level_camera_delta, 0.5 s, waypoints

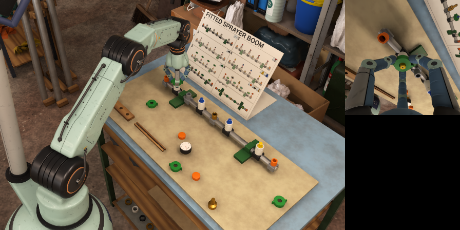R 20 1011 1203, 0 100 0, 87 0 -49, 32, tips 0 -24 146, 21 12 146, -21 12 146. Base. Camera 1104, 0 71 70, 100 0 0

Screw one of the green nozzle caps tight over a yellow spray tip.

R500501500500622500485t500513494i484491493m517490492
